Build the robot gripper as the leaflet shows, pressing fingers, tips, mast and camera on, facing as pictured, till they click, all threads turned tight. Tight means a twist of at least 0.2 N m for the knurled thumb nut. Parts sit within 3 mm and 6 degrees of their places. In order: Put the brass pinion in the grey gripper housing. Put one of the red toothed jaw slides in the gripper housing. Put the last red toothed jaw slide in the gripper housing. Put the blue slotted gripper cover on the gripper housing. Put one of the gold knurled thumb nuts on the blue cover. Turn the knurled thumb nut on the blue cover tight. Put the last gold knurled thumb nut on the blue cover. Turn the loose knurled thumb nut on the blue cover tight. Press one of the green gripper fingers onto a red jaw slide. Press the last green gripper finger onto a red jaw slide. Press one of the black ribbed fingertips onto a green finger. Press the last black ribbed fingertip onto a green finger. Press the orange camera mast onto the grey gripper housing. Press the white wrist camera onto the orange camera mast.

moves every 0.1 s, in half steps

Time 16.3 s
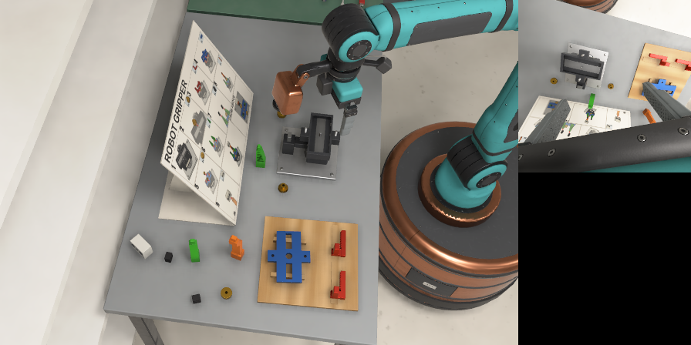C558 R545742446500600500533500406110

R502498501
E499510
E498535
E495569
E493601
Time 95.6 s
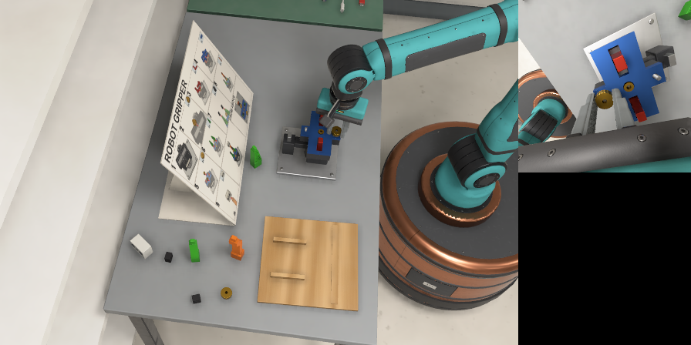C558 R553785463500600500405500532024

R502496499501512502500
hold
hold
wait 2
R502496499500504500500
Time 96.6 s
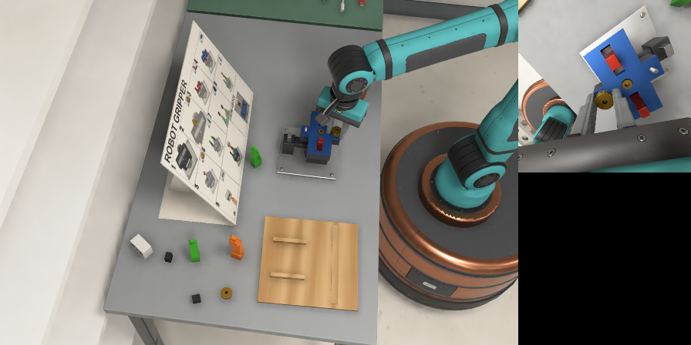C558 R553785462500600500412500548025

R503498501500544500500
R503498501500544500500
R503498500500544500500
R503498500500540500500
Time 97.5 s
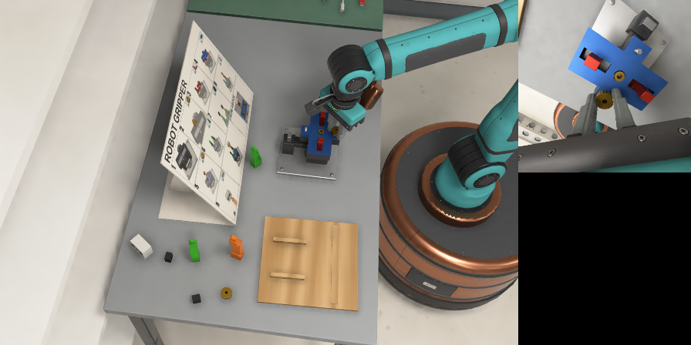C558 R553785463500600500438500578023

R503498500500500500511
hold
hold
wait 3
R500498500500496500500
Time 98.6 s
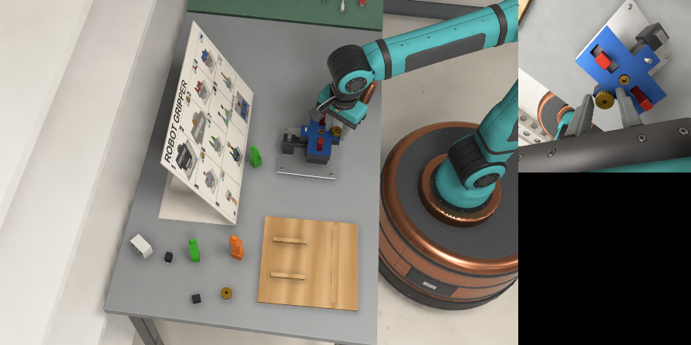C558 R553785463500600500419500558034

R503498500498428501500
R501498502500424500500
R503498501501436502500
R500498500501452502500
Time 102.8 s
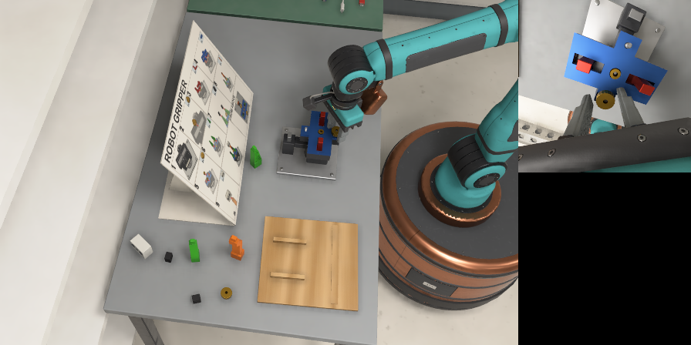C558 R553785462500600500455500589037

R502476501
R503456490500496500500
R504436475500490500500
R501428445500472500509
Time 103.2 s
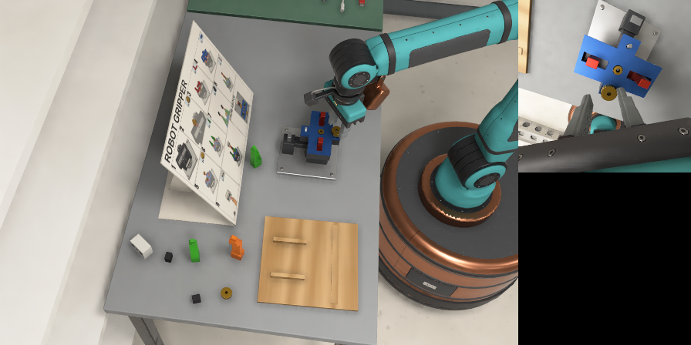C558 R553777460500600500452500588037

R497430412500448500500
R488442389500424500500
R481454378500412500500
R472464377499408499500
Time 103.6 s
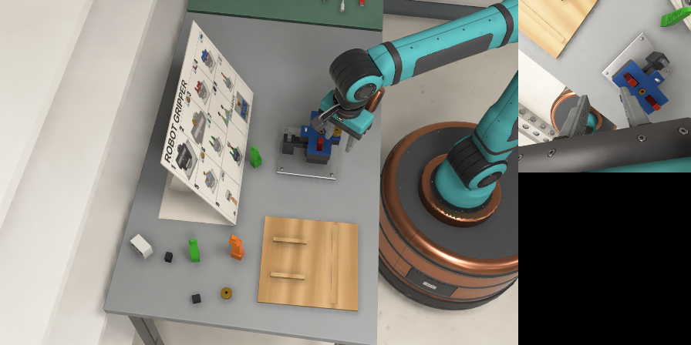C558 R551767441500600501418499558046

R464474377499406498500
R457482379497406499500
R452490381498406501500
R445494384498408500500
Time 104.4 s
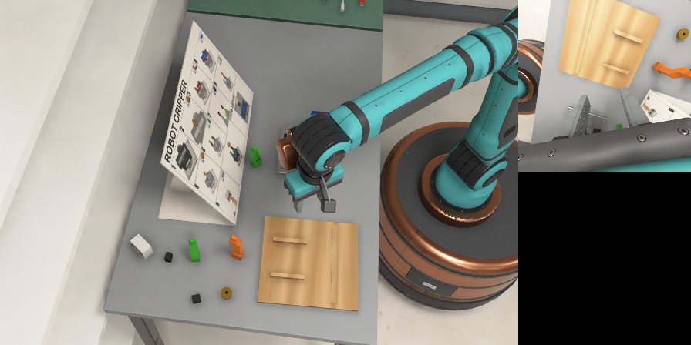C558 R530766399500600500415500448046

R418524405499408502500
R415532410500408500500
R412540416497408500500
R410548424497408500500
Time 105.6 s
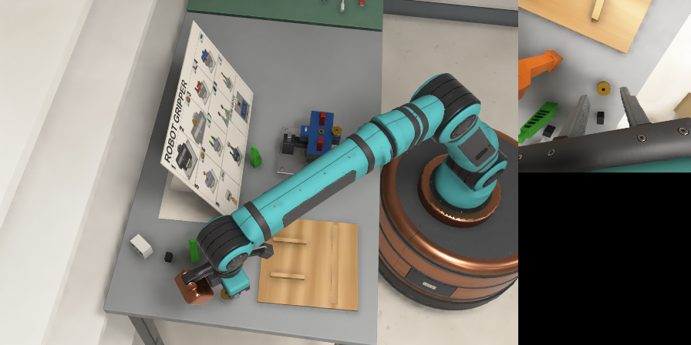C558 R488800366500600501553500415046

R488548497
R497528501499494502500
hold
hold
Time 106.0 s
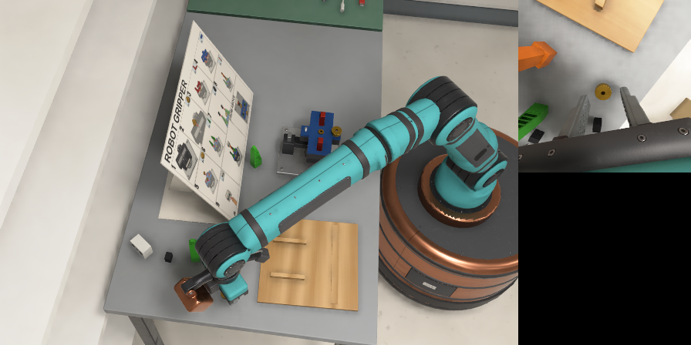C558 R487806366500600500557500418046

R501496503
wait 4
R501496503
R499496504
hold
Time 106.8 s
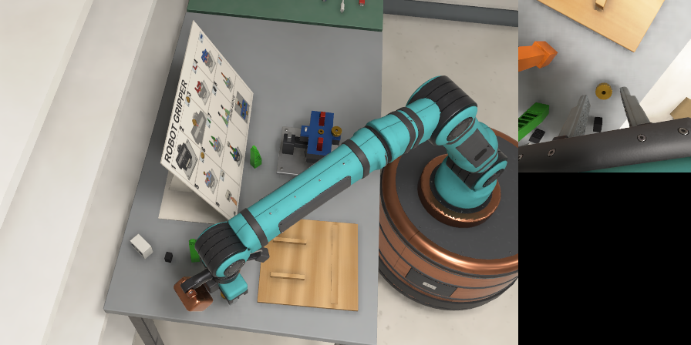C558 R487805366499600500556500417046

hold
hold
R503508502
R502518504
R502524504
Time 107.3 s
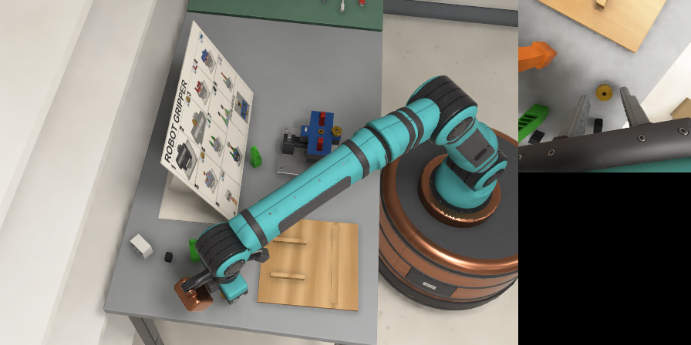C558 R487807366499600500556500417046

R502522504
R503516502
R502510501
hold
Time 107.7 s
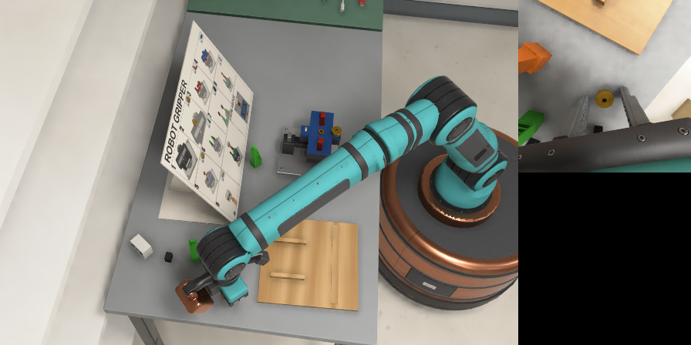C558 R487811367500600500556500417046

hold
hold
R501496503498500499460
R501496503498500499460
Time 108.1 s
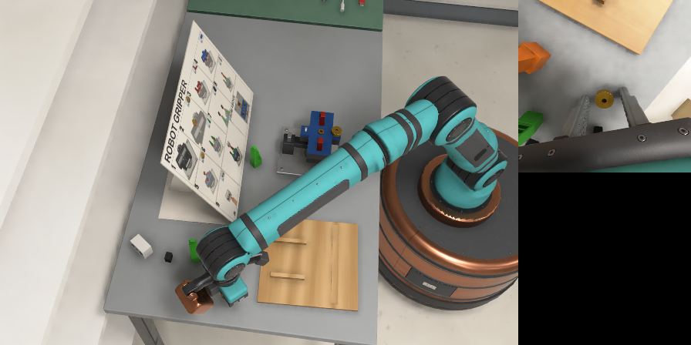C558 R487811367500600500556500417034

R501496503500500500460
R502496501500500500476
hold
hold
hold
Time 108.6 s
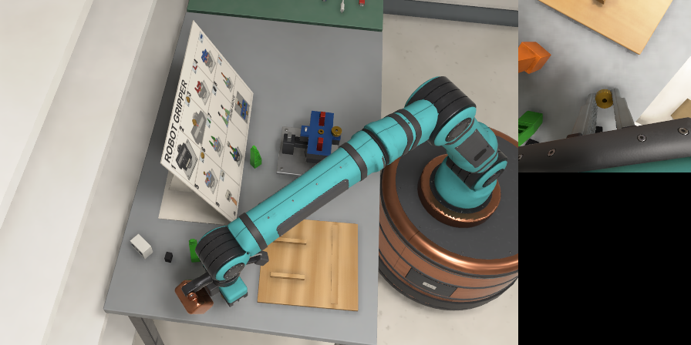C558 R487811367500600500556500417023

hold
R502484504
R502468504
R512436508500492500500
R524412514500482500500
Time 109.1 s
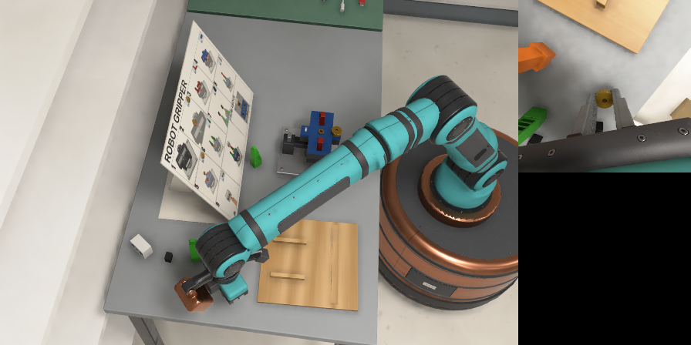C558 R488807367500600500557500418023

R549396527500460500500
R568392543500440500500
R584402561500424500500
R590414574500418500500
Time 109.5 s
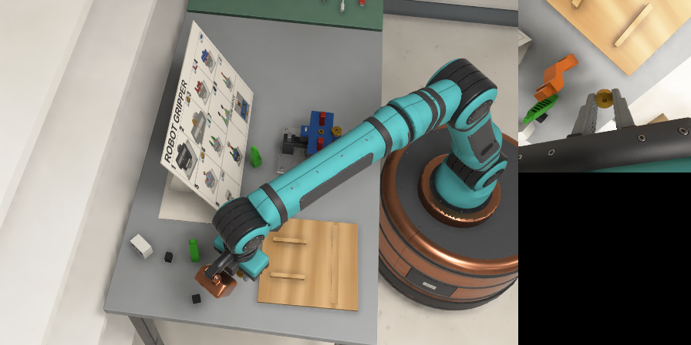C558 R498789373500600500580500441023

R593428585500418500500
R591438594502418499500
R588448603502418499500
R582456611501416498500
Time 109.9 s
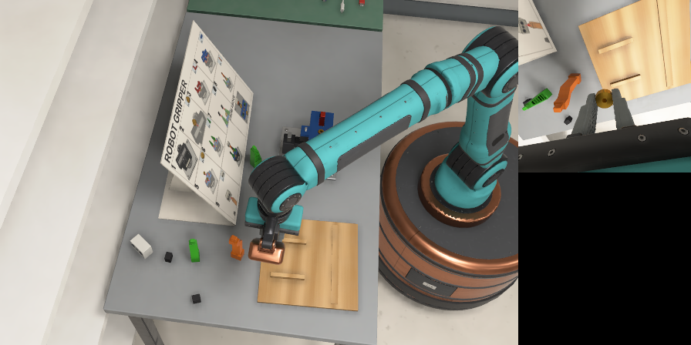C558 R514777389499600500599501488023

R577464618500416498500
R571470625500418498500
R564478629500418500500
R557484632502418501500
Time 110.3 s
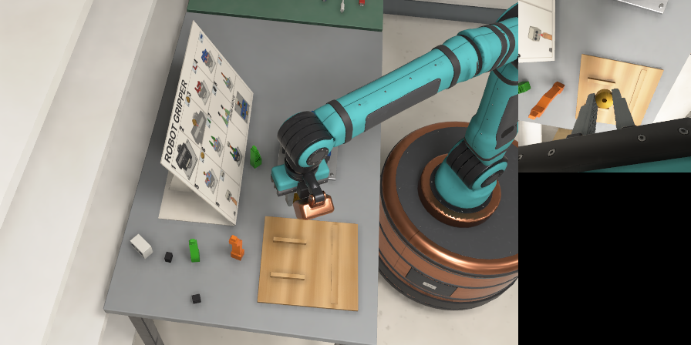C558 R527772410500600499592501539023

R547490635502418501500
R539496639503418499500
R529502642501418498500
R522510641501418499500
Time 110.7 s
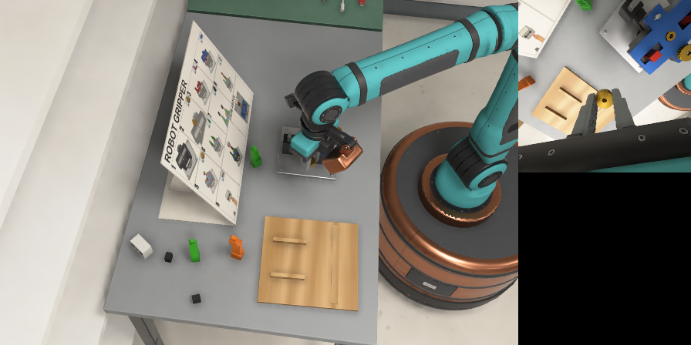C558 R535771435500600499561501579023

R512516637500422500500
R504522630503428501500
R495528611503446501500
R490530586502464501500
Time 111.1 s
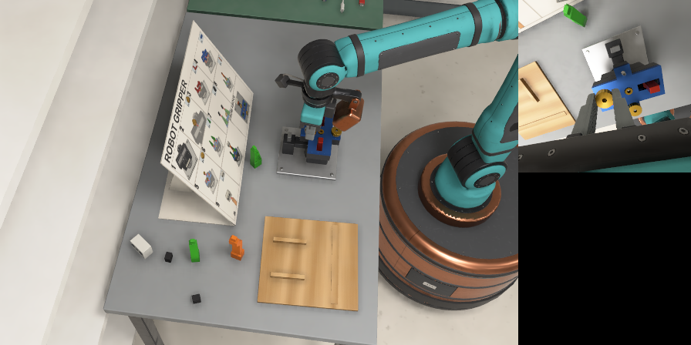C558 R536775458500600499520501598023

R491528557502482500500
R493522531
R496514515
R498504504
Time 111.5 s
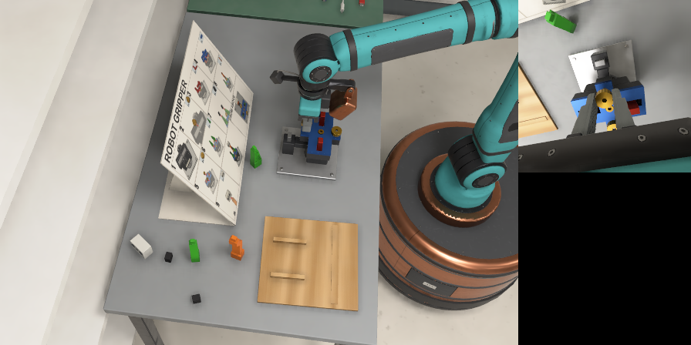C558 R534780465501600500512500599023

hold
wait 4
R502498500
R504498498
hold
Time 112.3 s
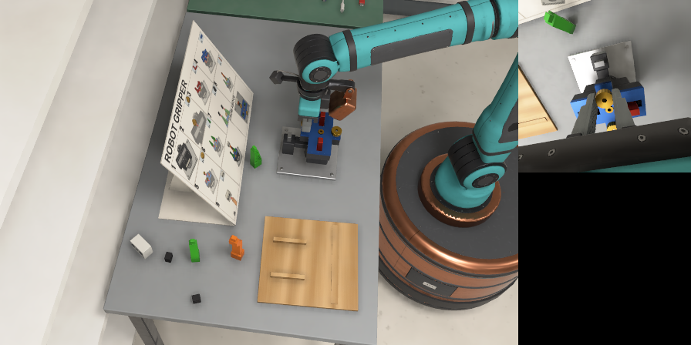C558 R534780465500600500512500599023

hold
R502498500
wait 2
R502500500
R502502500
R502506500502500500500
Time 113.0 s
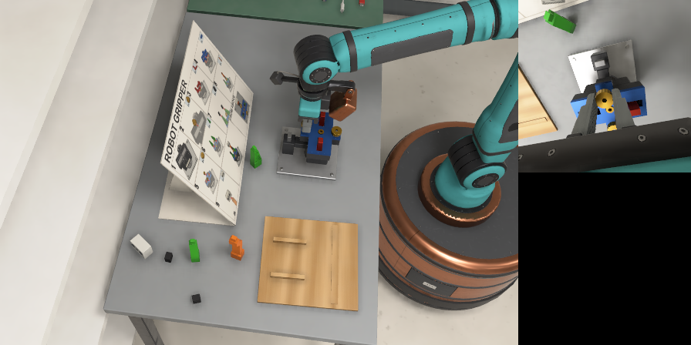C558 R535781465500600500512500599023

R502508502
R502510502
R502510502
R502510500
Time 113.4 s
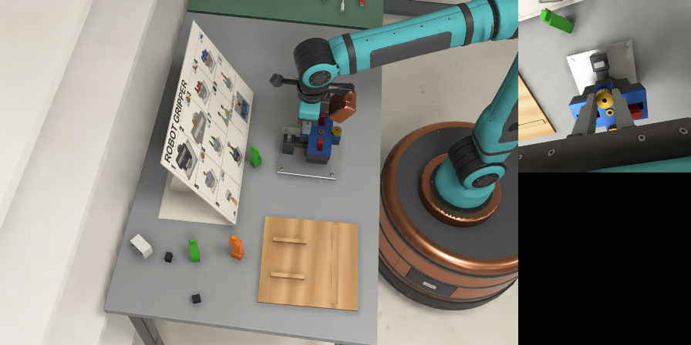C558 R535782465501600501512499599023

R502510500
R502508500
R502504500
hold
hold
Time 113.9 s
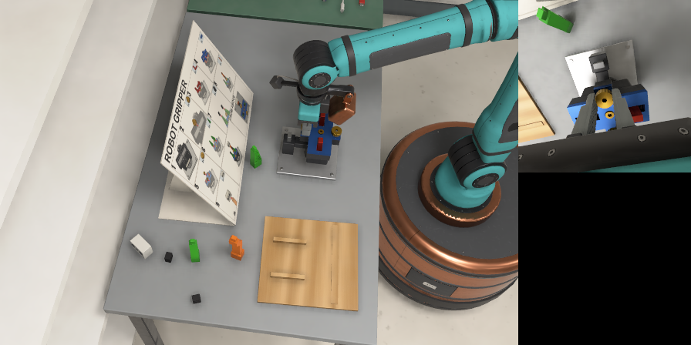C558 R535784465501600501512499599023

R502502500500524500500
R502502500500550500500
R502502500500584500500
R502502500500608502500
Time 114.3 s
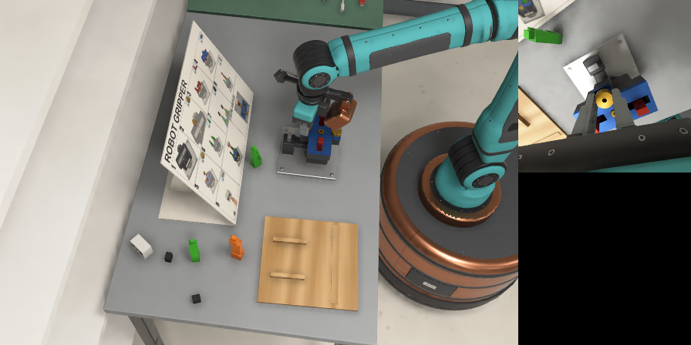C558 R535784465501600501545499590023

R502502499501624502500
R502502499501628502500
R501502499500628500500
R503502500500628500500
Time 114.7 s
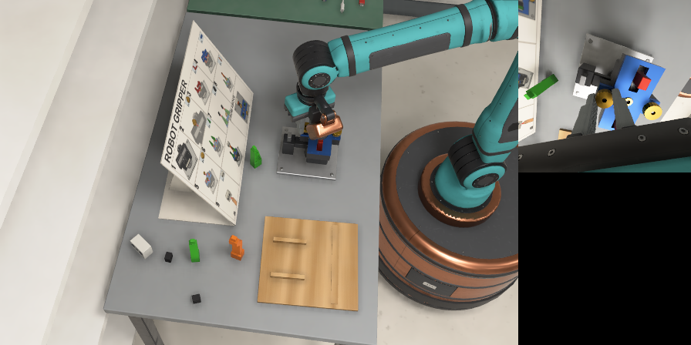C558 R535784465501600500595499532023

R502502501499628502500
R502500500502628502500
R502500500502630502500
R502500500502630502500
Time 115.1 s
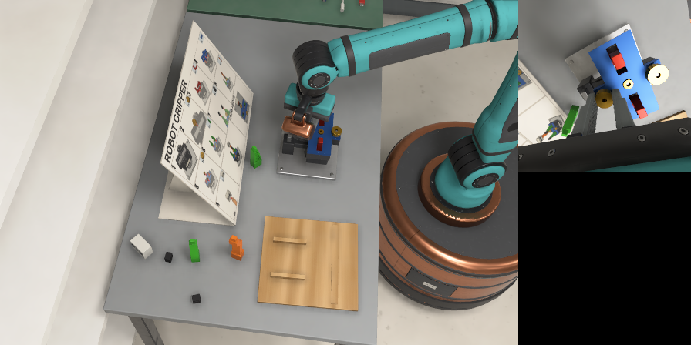C558 R534784465501600500589500455023

R502500499501630502500
R503500501501628502500
R503500500501628501500
R503500499502628501500
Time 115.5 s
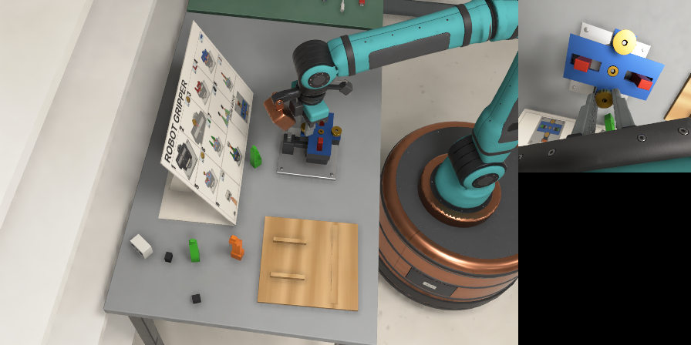C558 R534784465501600500530500405023

R504500500502628501500
R504500499502628500500
R504500500502628500500
R504500499502630500500
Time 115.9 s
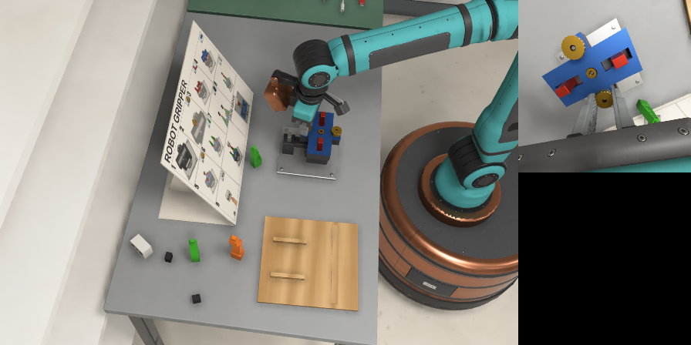C558 R534784465500600500454500411023

R504500499502630499500
R503500498503628501500
R504500499503628500500
R504500498501628498500
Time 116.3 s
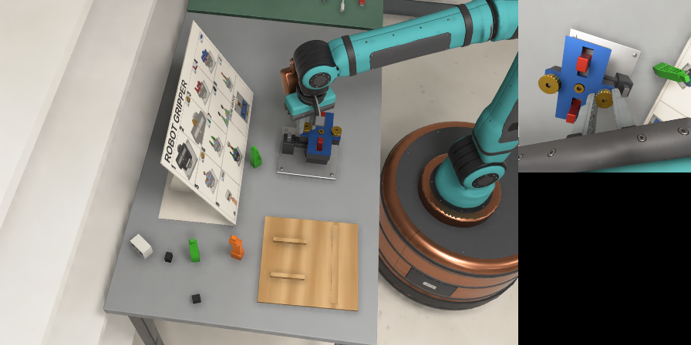C558 R534784465500600501404500471023

R503500497500630500500
R502500498500628500500
R502500498500628500500
R502500498500626500500
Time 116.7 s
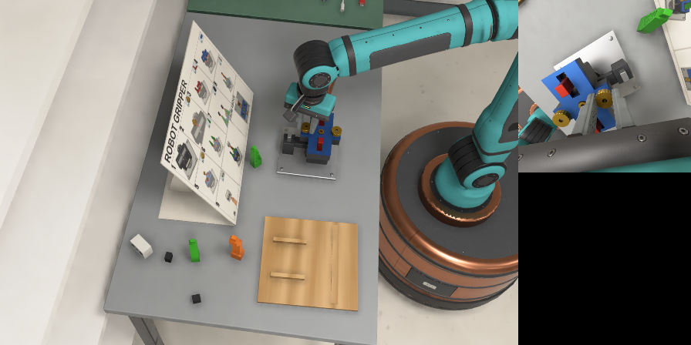C558 R535784465500600501412500548023

R503500497500614500500
R503500498500596500500
R501500499500572500500
R501500498500550500500
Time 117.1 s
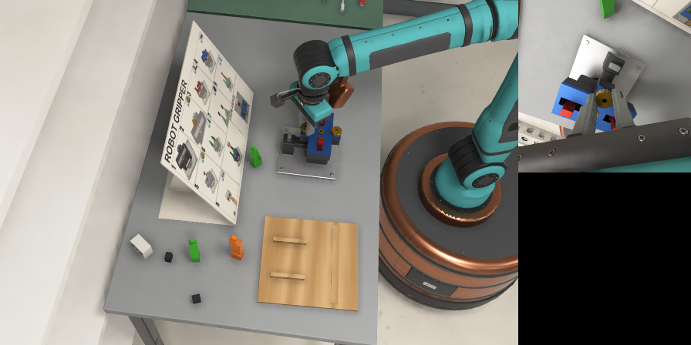C558 R535784465500600500451500587023

R501500498500528500500
hold
hold
hold
R503498499
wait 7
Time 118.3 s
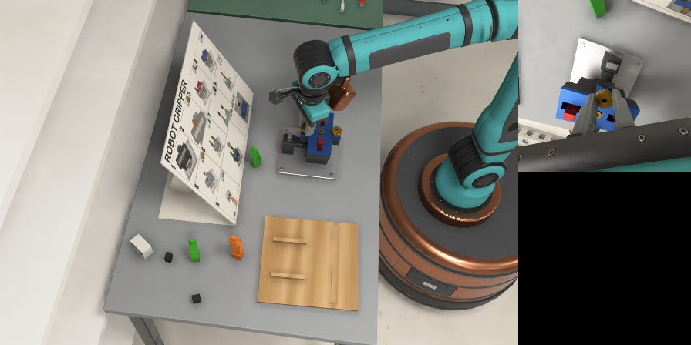C558 R535784465501600500459500591023

R502498501500500500512
hold
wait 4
R501498498
R501500498499486502500
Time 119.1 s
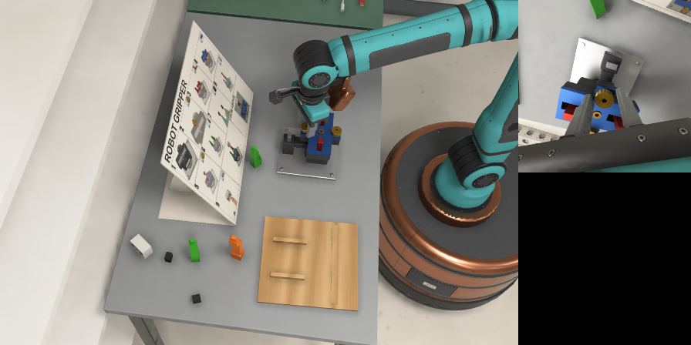C558 R535784465501600500459500591035

R501500498499462502500
R502498501499428502500
R502496501500398500500
R502496501500378500500
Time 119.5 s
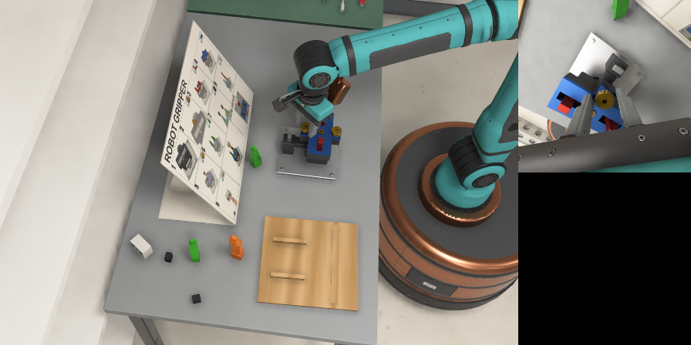C558 R534784465500600500428500570035

R501498499500370500500
R502498499500368500500
R502498499501368502500
R502498500500368502500
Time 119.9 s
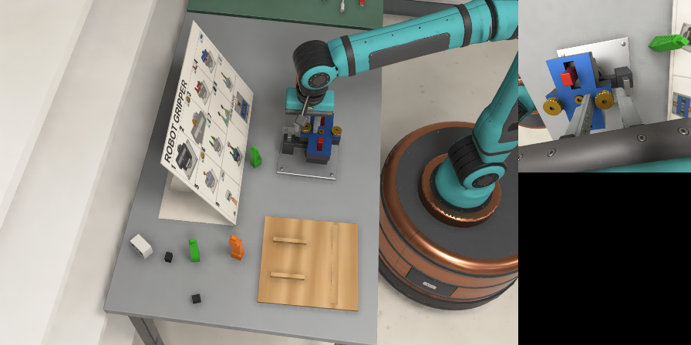C558 R534784465500600500400500496035

R502498500500370502500
R502498500500370500500
R502498501500368500500
R502498501500368500500
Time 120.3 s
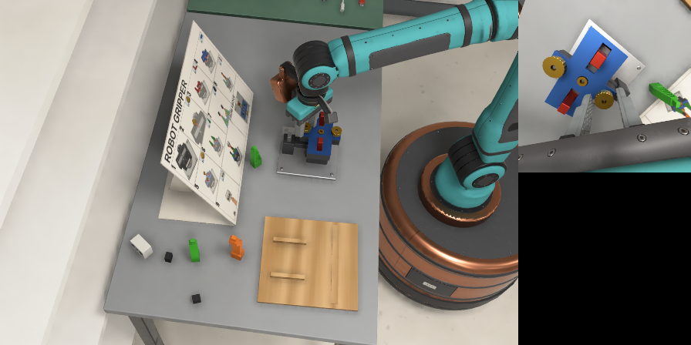C558 R534784465500600500434500425035

R503498500500368500500
R503498501500368500500
R502498499500368500500
R502496500498368500500
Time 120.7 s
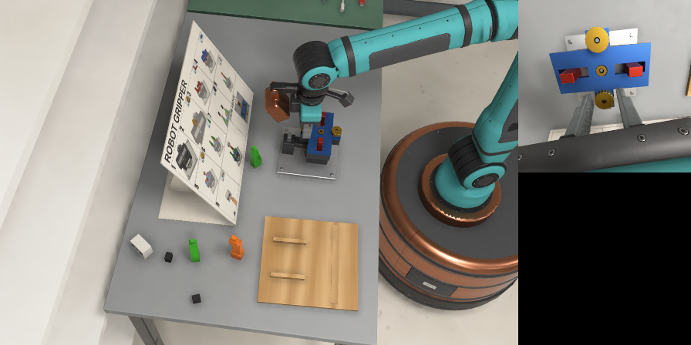C558 R534785465500600501511500401035

R502496500498368500500
R502498501500368500500
R502498501500368500500
R503498500500368500500
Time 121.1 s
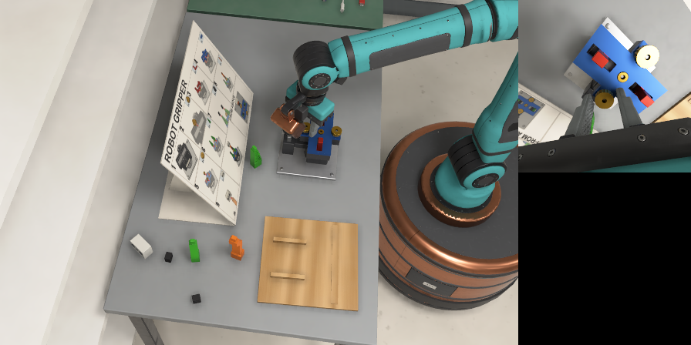C558 R534785465500600501580500440035

R503498500498370501500
R503498501498370501500
R502498500500368500500
R500496500500368500500
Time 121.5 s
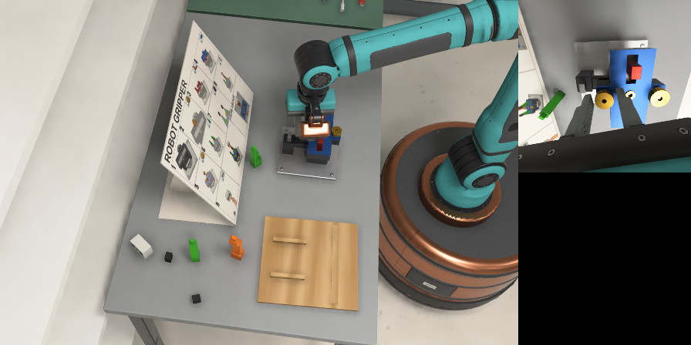C558 R535784465500600500598500517035

R500498500500368500500
R502498501500378500500
R503498499501394498500
R503498500501420499500
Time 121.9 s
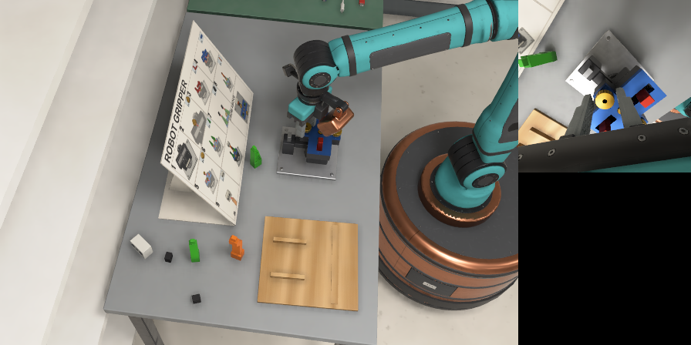C558 R534784465500600500559500581035

R502498499500444500500
R503498501500466500500
hold
hold
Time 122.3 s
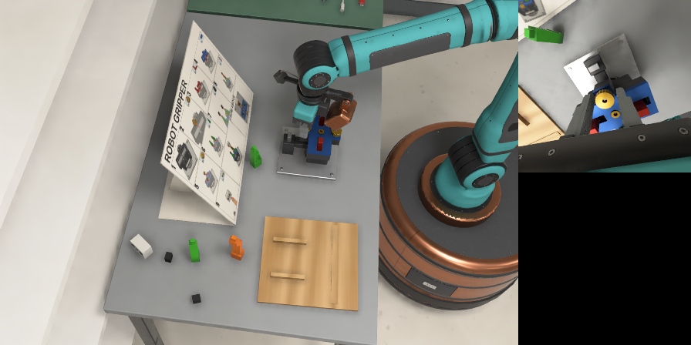C558 R535784465500600500535500594035

R500498500500500500465
hold
hold
hold
hold
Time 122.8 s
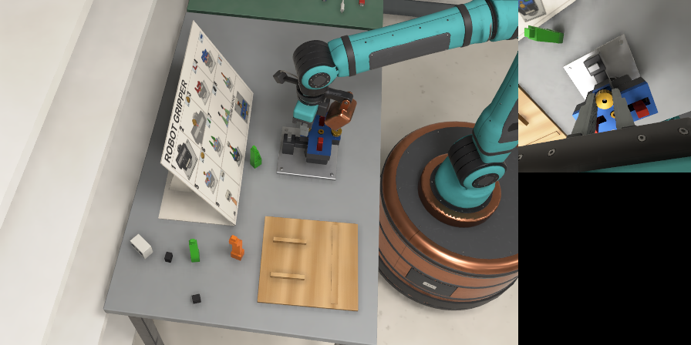C558 R535784465500600500535500594023

R502498499501516502500
R502498499501538502500
R502498499500572500500
R502498499500600500500
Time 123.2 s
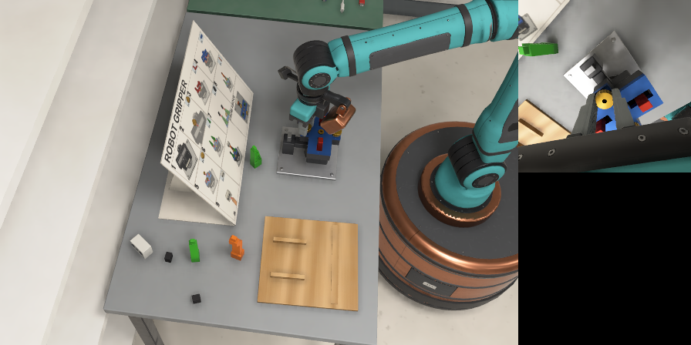C558 R534784465500600500560500580023

R502498499500622500500
R501498499500630500500
R503498500500632500500
R502498501500632500500
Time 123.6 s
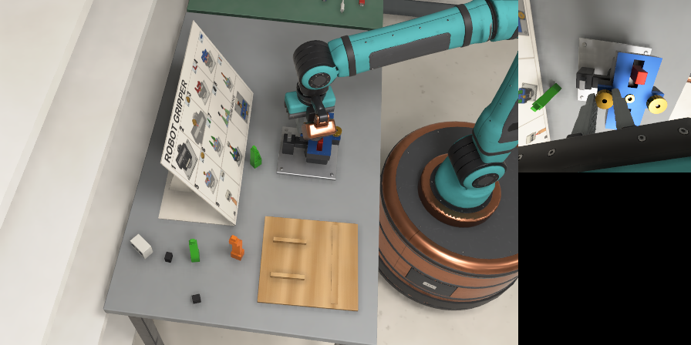C558 R534785465500600500599500513023

R502498500500632500500
R502498500500632500500
R502498500500632500500
R502498499500632500500
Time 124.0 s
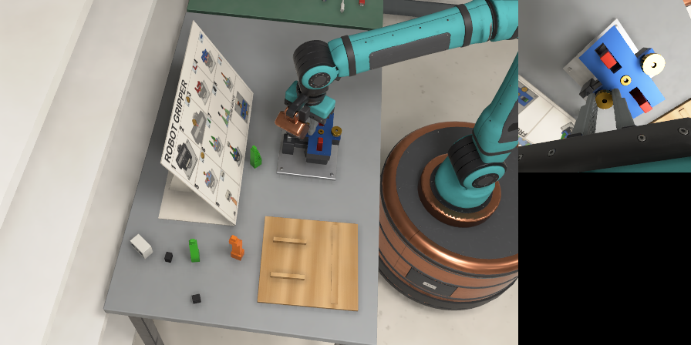C558 R534785465500600500577500436023

R502498499500632500500
R501496499500632500500
R503496499500632500500
R503496499500632500500
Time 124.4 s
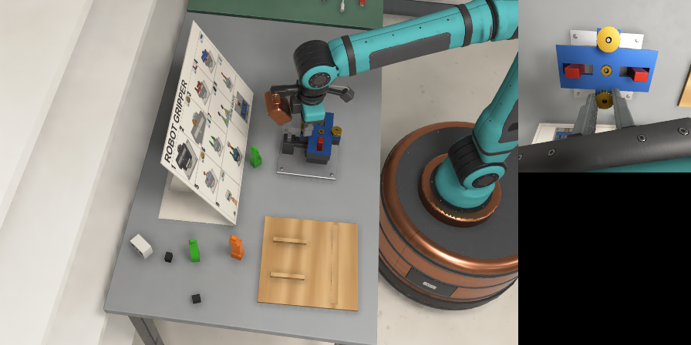C558 R534785465500600500506500400023

R502496500500630500500
R502496500500630500500
R502496500500632500500
R502496499500632500500
